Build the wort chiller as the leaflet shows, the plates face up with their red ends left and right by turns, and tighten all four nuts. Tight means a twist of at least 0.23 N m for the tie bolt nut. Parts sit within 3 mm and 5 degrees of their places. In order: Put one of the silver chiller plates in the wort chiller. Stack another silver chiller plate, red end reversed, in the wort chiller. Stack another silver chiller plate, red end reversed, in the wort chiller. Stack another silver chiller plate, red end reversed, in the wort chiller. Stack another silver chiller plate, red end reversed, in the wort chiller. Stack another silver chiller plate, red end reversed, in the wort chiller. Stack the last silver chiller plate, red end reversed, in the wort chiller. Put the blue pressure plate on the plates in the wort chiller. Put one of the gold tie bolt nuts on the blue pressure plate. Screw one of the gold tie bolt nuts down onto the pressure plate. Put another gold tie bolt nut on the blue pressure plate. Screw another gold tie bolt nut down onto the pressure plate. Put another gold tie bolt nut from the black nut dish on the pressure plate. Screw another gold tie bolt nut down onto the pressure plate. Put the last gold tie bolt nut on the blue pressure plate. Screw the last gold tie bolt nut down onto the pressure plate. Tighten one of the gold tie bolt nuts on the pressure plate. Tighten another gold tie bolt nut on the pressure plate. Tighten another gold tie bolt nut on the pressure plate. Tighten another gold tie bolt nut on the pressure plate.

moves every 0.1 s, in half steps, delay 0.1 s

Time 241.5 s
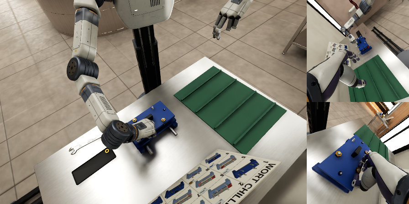C555 R473668320500600499565501576013t517527606i517566607m507543574r490540566l479539559e415611368 L560601400500600500578500563070t515495625i524411625m506411625r490460566l478460559e616564485

hold
hold
hold
hold
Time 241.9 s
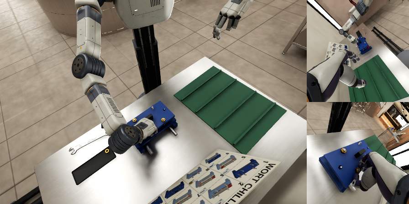C555 R473667320500600500549500587013t517527606i517566607m507543574r490540566l478539559e424606364 L560601400500600500578500563070t515495625i524411625m506411625r490460566l478460559e616564485

hold
Rt500505500i500495500
R500500500500502500500
R499500502500506500500i500495500
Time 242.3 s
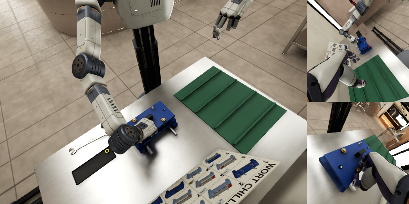C555 R473667320500600500550500587010t517529606i518564608m507543574r490540566l478539559e424606364 L560601400500600500578500563070t515495625i524411625m506411625r490460566l478460559e616564485

R497500501500518500500t500502500i500496500
R498502499500554500500t500499500i500499500
R499502497500592500500t501504497i501494497m500500499r500500499l500500499
R495502496500614500500t502511494i503488493m500500497r500500497l501500497
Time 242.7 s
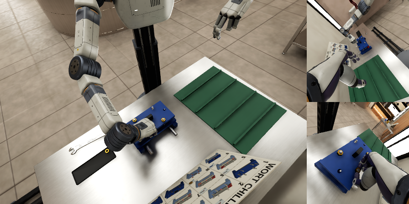C555 R473667320499600500570500572007t517531607i518561608m507543574r490540566l478539559e419609366 L560602400500600500578500563070t515495625i524411625m506411625r490460566l478460559e616564485

R494500498498622499500t502514493i503486492
R496498499499620497500t501511494i502488493m500500497r500500497l501501497e397532559
R497498501499616497500t501511495i500487494m500500497r500500497e425540564
R497498501499614497500t501510496i500488495m500500497r500500497l500500498e462560572
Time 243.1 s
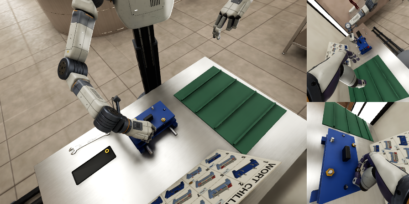C555 R472668320498600501600502497004t518533605i519560607m507543571r490540562l479540556e398618377 L560601400500600500578500563070t515495625i524411625m506411625r490460566l478460559e616564485

R498498499499610497500t501508497i502490496m500500497r500500497l500500498
R498500499499612497500t501507497m500500497r500500497l500500498e507556557
R498500499498614499500t501506497i502492496m500500497l500501498
R500498500498588499500t500505497i501493496m500500497r500501498l500501498
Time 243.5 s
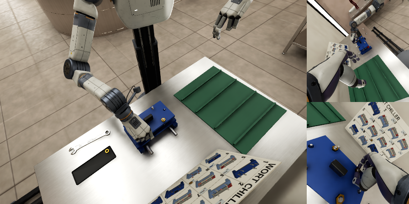C555 R472667320500600501569501428004t518533606i518560608m507544567r490540559l479540553e393629389 L560601400500600500578500563070t515495625i524411625m506411625r490460566l478460559e616564485

R500498500498546499500t500504498i501494497m500500497
Rm500501498r500501498l500501499
Rt500503498r499501499l500501499
Ri501495497m500501499
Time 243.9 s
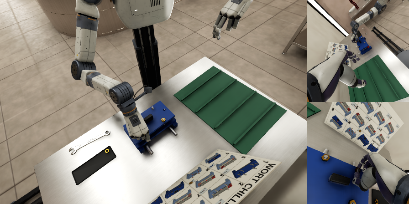C555 R472667320501600500545500410005t518533606i518560608m507544563r490541557l478541551e398634394 L560601400500600500578500563070t515495625i524411625m506411625r490460566l478460559e616564485

Rt500502499i501496498
R503498499500494500500t500501500i500499500r501500500
R503498499500480500500t500499500i500501500m500499501
R503500499499442502500t500497500i500503500
R503502499501408503500t499495500i499506500r500500501l500499501
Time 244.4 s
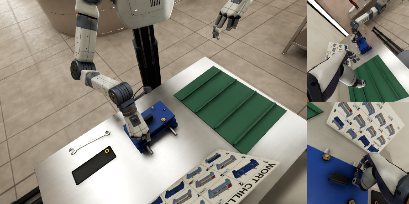C555 R472667320501600500550500413007t518532607i518561609m507545563r491542557l478542551e397634393 L560601400500600500578500563070t515495625i524411625m506411625r490460566l478460559e616564485

R501502498502392501500t499494500i499506499m500499505r500498503l501498503
R501500498501390498500t499498499i499503499m500500506r499499506l501498506
R501500498501386498500m500500506r499499504l500500504
R502500501501386498500t500501500m499500506r500500503l500500502
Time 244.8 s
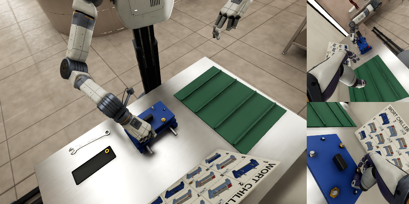C555 R472667320499600500594501465015t517526607i517567608m507543568r491540560l479540554e393624384 L560601400500600500578500563070t515495625i524411625m506411625r490460566l478460559e616564485

R504498501503384499500r500500502l500500502
R505500504503380499500r500500502
R503500503502378501500r500500502l500500502e609440437
R503500503500380500500m500501501r500500502
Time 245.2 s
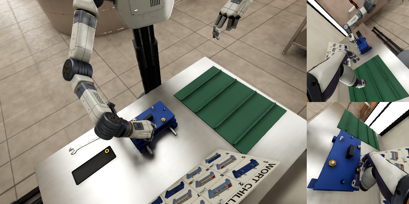C555 R472667319500600500590500544014t517527607i517567608m506543573r490540564l479540558e407616372 L560601400500600500578500563070t515495625i524411625m506411625r490460566l478460559e616564485

R501496503502412501500r500500502l500500501
R501496503502458501500
hold
Rl501499501
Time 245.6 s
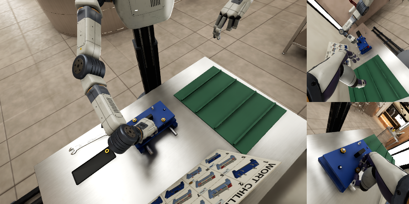C555 R473667320501600500550500587014t517527607i517567608m506544574r490540566l478540559e424607365 L560602400500600500578500563070t515495625i524411625m506411625r490460566l478460559e616564485

hold
hold
R502502501t500502500i500498500
R500502500499502502500t500505500i500495500
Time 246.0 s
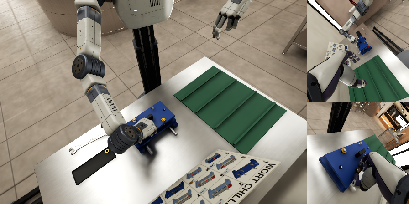C555 R473667320500600500550500587014t517527607i517567608m506544574r490540566l479539560e424607364 L560601400500600500578500563070t515495625i524411625m506411625r490460566l478460559e616564485

R500502500500506500500
R498500499500516500500i501495500
R498500499500554500500t500502500i500496500
R498502499500594500500i500499500e398544536
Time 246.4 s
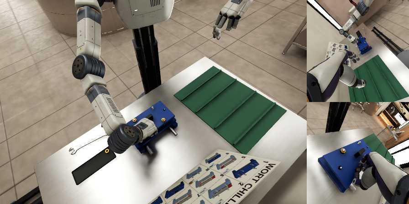C555 R473667320500600500554500584007t517531607i518562608m506544574r490540566l479539560e423608365 L560601400500600500578500563070t515495625i524411625m506411625r490460566l478460559e616564485

R496500499500616500500t501501498i501496498
R494500498501620498500t501507496i502490495m500500497r500500497l500500498
R496500499499618497500t502513492i503485491
R498500499499616497500t501511495i502487493m500500497r500500497l501500497e430548568
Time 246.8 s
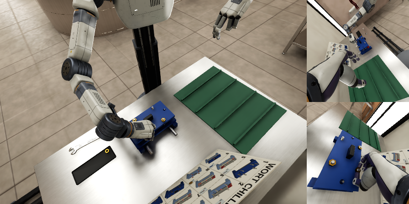C555 R472668320499600500596501527005t517532606i518561608m506544573r490540566l479539559e403616374 L560601400500600500578500563070t515495625i524411625m506411625r490460566l478460559e616564485

R497498501499612497500t501511495m500500497r500500497e466564573
R497498501499612497500t501509496i502489495m500500497r500500497l501501497
R497498501498612499500t501508496i502490495m500500497r500500497e507554557
R500498500498614499500t501507497i502491496m500500497r500500497l500500498
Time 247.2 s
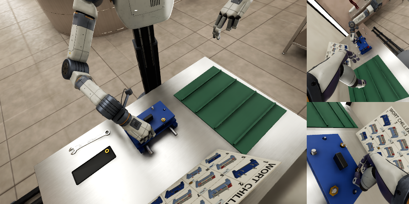C555 R472668320499600501587501451004t518533606i518560608m506544569r490540562l480539556e393627387 L560601400500600500578500563070t515495625i524411625m506411625r490460566l478460559e616565485

R500498500498588499500t500506497m500500497r500500497l500500498
R500498500498546499500i501492496m500500497l500500498
Rt500505497i501493496m500500497r500501498l500501498
Rt500504498m500501498
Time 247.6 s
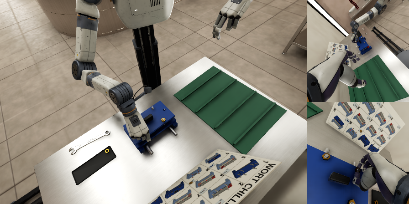C555 R472668320500600500545500411005t518533606i518560608m506544565r491540558l479540553e398635394 L560601400500600500578500563070t515495625i524411625m506411625r490460566l478460559e616564485

Ri501494497l500501499
R503498499500498500500t500503499i501496498
R503498499500494500500t500501499i500499499
R503498499500480500500t500499500i500501500m500499501l500499501
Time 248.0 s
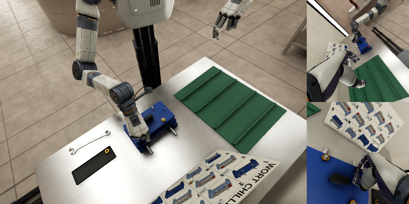C555 R472668320500600500545500411005t518533606i518560608m506545563r491541557l479541552e399635394 L560601400500600500578500563070t515495625i524411625m506411625r490460566l478460559e616564485

R503498499500442500500t500496501i500503499
R503500499500408500500t499494501i499506500r500500501
R499500496500392500500t499494501i499506500m500499505r500498503l501499503e480450451
R499500497500388500500t499498499i499503500m500500506r500499506
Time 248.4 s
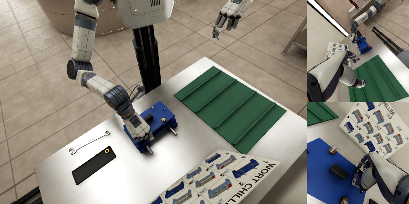C555 R472667320499600500573500432011t518528607i518564608m506544564r491541557l478540552e394630390 L560601400500600500578500563070t515495625i524411625m506411625r490460566l478460559e616564485

R502500501501388498500t500501499m500500506r500500504l501499503
R504500501503386499500m500500505r500500503l500501504
R504498501503384499500m500500504r500500502l500500503
R504498501500380500500l500500503
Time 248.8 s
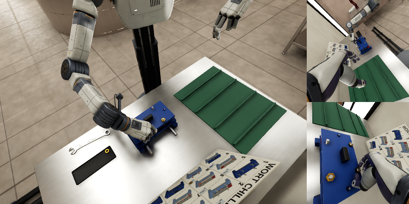C555 R472668320499600500600501503014t517527607i517567608m506543571r491540563l479539557e399621379 L560601400500600500578500563070t515495625i524411625m506411625r490460566l478460559e616564485

R504500501500378500500r499500502
R503500503502380501500
R501496504502412501500m500500501r500501501
R499496504502458501500r500501501
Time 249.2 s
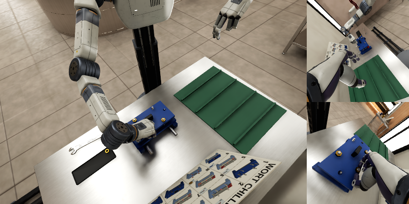C555 R473668320500600499564500577013t517527607i517567608m506543574r490539565l479539559e419611367 L560601400500600500578500563070t515495625i524411625m506411625r490460566l478460559e616564485

R497500501
hold
hold
R502502501499502502500t500505500i500495500
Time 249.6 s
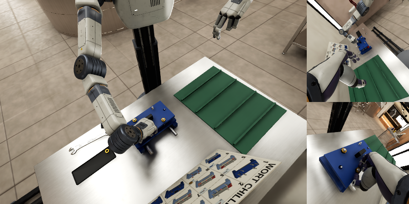C555 R473667320500600500549500587013t517527607i517567608m506543574r490540566l479539560e425608365 L560601400500600500578500563070t515495625i524411625m506411625r490460566l478460559e616564485

R502502501499504502500
R499502502500506500500i501495500
R498500499500516500500i500496500
R498500499500554500500t500497499i500499499
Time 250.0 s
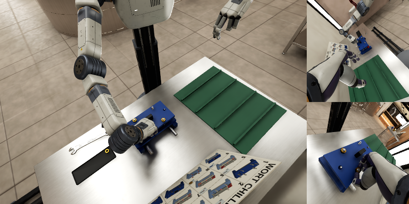C555 R473667320500600500551500586007t517532607i518562608m506543574r490540566l479539560e424608365 L560602400500600500578500563070t515495625i524411625m506411625r490460566l478460559e616564485

R499502497500594500500t501504497i501493496m500500498r500500499l500500499
R494502498500616500500t502512494i503487493m500500497r500500497l500500497
R495498496501620498500t502515493i503485492m500500497l501500497
R496498499499618497500t501513494i502487493m500500497r500500497
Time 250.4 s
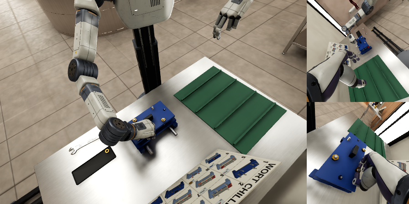C555 R473668320499600500588501547005t518532606i519560607m506543572r490540565l479539558e409617372 L560601400500600500578500563070t515495625i524411625m506411625r490460566l478460559e616564485

R498498499499618497500m500500497r500500497l501501497
R498498499499614497500t501511495i501488494m500500497e456548566
R498498499499610497500t501509496i502489495m500500497r500500497l500500498
R498498499498610499500t501508496i502490495m500500497r500501497l500500498e507552557
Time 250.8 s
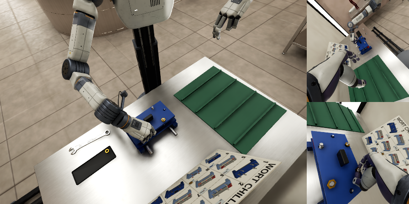C555 R472668320499600501595501468004t518533606i518560608m506543569r490540561l479540555e395626385 L560601400500600500578500563070t515495625i524411625m506411625r490460566l478460559e616564485

R498500499500614500500t501507497i502491496m500500497l500500498
R498498499500588500500t500506497i501493496m500500497r500501498l500501498
R501498498498544499500t500505498i501493497m500501498
Rt500504498i501494497m500501498r499501498l500501499
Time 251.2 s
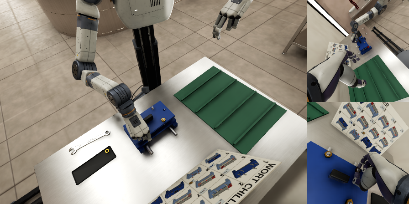C555 R472668320500600501549500413004t518533606i518560608m506543565r490541558l479540552e399636395 L560601400500600500578500563070t515495625i524411625m506411625r490460566l478460559e616564485

Rm500501499l500501499
Rt500504498i501495497m500501499r500501499
Rt500502498i501496498
R501498498502494501500t500501500i500499500
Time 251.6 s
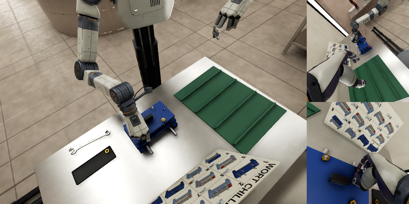C555 R472668320501600500544499410005t518532607i518560608m506545563r490542556l478541551e400637396 L560601400500600500578500563070t515495625i524411625m506411625r490460566l478460559e616564485

R501498498502478501500t500499500i500501500m500499501r500499500l500499501
R503498499501440503500t500496500i500503499
R503500499499406502500t499495499i499506499r500500501
R501502498500390500500t499494500i499506499m500499505r500499504l501499504
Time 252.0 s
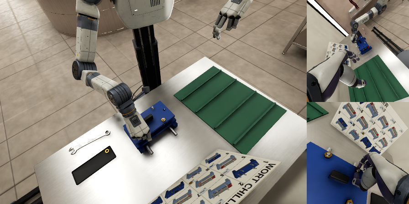C555 R472667320500600500560500420008t518530607i518561608m506544563r490541556l478541552e397634393 L560601400500600500578500563070t515495625i524411625m506411625r490460566l478460559e616564485

R500502500503388499500t499499500m500499507r500498504l501499503e504456449
R502500501503386499500t500501500i500501500m500499507r500499506l501498503
R506498502503382499500m500500505l500500504
R504498499501378498500m500501504
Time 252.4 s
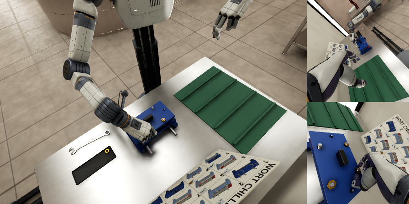C555 R472668320499600500599501484014t517527607i517567608m506543570r490539561l479539555e397625383 L559601400500600500578500563070t515495625i524411625m506411625r490460566l478460559e616564485

R504498501501378498500r500500502l500501503
R503500503503378499500r500500502
R503498503502380501500
R501496503502416501500
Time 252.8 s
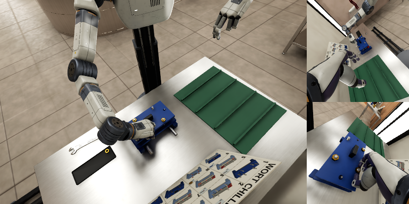C555 R473668320500600499578501563013t517527607i517567608m506544574r490540565l479539559e414614370 L560601400500600500578500563070t515495625i524411625m506411625r490460566l478460559e616564485

R499496502502462501500
hold
hold
hold
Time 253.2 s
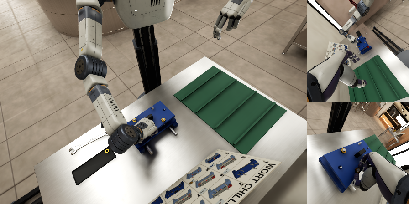C555 R473667320500600500550500587013t517527607i517567608m506544574r490540565l479540559e425608365 L560602400500600500578500563070t515495625i524411625m506411625r490460566l478460559e616564485

hold
R502502501t500503500i500496500
R502504501500502500500t500505500i500495500
R500502500500506500500i500495500
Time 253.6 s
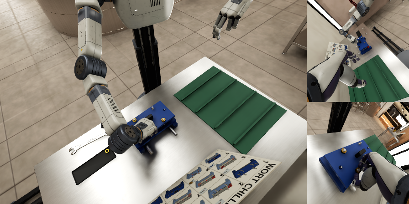C555 R473667320500600500550500587012t517528607i517566608m506544574r490540565l479540559e425608365 L560601400500600500578500563070t515495625i524411625m506411625r490460566l478460559e616564485

R498500499500516500500i501495500
R498502499500554500500
R499502497500592500500t501500498i501496498
R497502497500616500500t501508495i501491495m500500497r500501498l500500498
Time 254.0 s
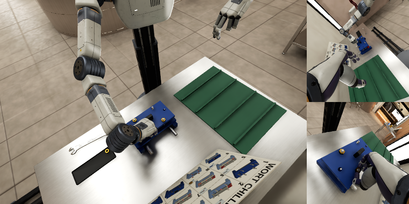C555 R473668320500600500563500578006t517531607i518561608m506544574r490540565l479540559e421611367 L560601400500600500578500563070t515495625i524411625m506411625r490460566l478460559e616564485

R494500498500622500500t502514493i503486492r500500497
R494500498498618499500t501513494i502487493m500500497l501500497
R497500501499616497500i500487493m500500497r500500497
R497500501499616497500t502510495i498488494m500500497r500500497l501501498e456550570
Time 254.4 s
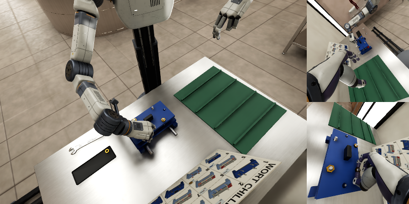C555 R472668319499600501600501508004t517533605i522560607m506544571r490540563l479540557e401622379 L560601400500600500578500563070t515495625i524411625m506411625r490460566l478460559e616564485

R497500497499616497500t502508497i502490496m500500497l500500498
R499500497498618499500t502507497i502491495m500500497r500500497l500500498e512556561
R498500499498616499500t501506498i501492496m500500497l500500498
R498500499498582499500t500505498i501493497m500500497r499501497l500501498
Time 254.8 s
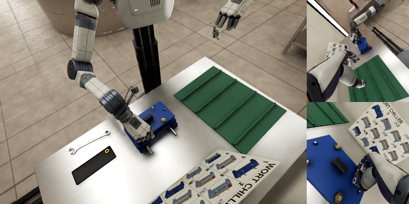C555 R472668320500600501574501433004t518533606i518559608m506544567r491540560l479540554e396632392 L560601400500600500578500563070t515495625i524411625m506411625r490460566l478460559e616564485

R499498497500538500500t501504498i501494497m500500497l500501498
Rt501503498i501495497m500501498l500501498
Rr500501499
R499500497499500502500t501502499r500502499
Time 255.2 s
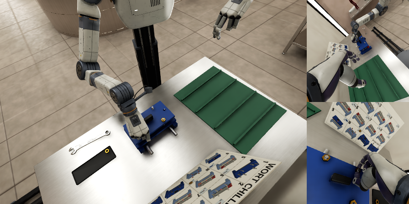C555 R472668320501600500544500410005t518533606i518560608m506544563r490541557l478541552e401638397 L560601400500600500578500563070t515495625i524411625m506411625r490460566l478460559e616564485

Rt500502499i500496498r500502500
Rm500500501l500500501
Rt500501499i500498498
R499498497t501500500i500499500m500500499r500499500l501500500
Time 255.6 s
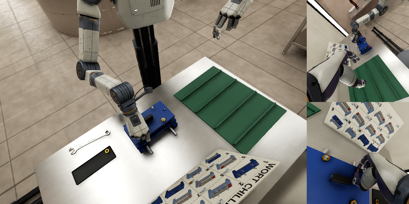C555 R472668320501600500544500410005t518532606i518560608m506545564r490543557l478541552e401638397 L560601400500600500578500563070t515495625i524411625m506411625r490460566l478460559e616564485

Rt500498500i500502500m500500499l500500499
Rt500496501i500504500
Rt500493501i499509499m500500502r500500501l500499501
Rt499493501i498510499m500499506r500498503l501499504
Rt499497499i499505499m500498507r500499506l501499503
